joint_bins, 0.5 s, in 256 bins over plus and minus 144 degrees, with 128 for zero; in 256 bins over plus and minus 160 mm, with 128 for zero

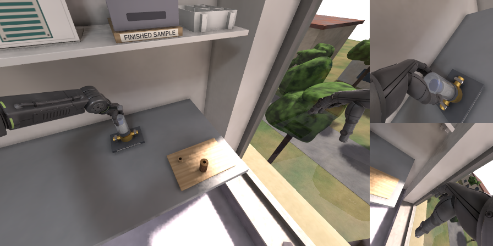R joints 35 128 -25 129 110 -48 24, 372 -380 1164, 0 0 -100, 100 0 0, 81, tips 13 -10 103, 18 89 104, 3 90 105, -11 90 102, -24 88 86. L joints 104 45 -122 84 72 -44 54, 642 272 965, -2 1 -100, -100 -4 2, 46, tips 12 -10 104, 20 -68 105, 5 -68 105, -8 -33 50, -18 -34 45. Torso joints 738. Base. Camera 136 -4 1412, 72 -4 -69, -6 -100 0

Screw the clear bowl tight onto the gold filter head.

128 128 128 128 128 128 128 255 128 128 128 128 128 128 128 128 128 128 128 128 128 128 128 114 124 150 103 166 109 45 97 128 133 129 128 125 128 128 125 129 128 127 125 128 127 126 128 128 128 128
